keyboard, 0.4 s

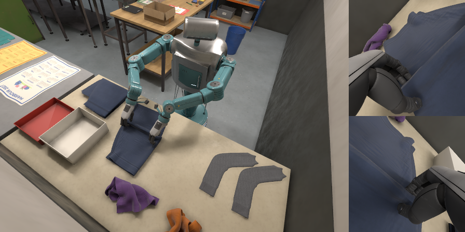R -226 868 606, -1 100 -2, -52 -3 -86, 10, tips 16 40 121, 21 63 124, 5 66 124. L -51 866 501, -1 100 -1, 51 2 86, 40, tips 15 -19 124, 21 -74 126, 4 -74 125. Base. Camera 1684, 6 79 61, 100 -7 0

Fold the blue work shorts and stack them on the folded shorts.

R> z20 thumb -1 -15 2 index 0 8 1 middle 0 6 2 L> x40 thumb 2 -35 -10 index -1 23 -6 middle 0 10 -4
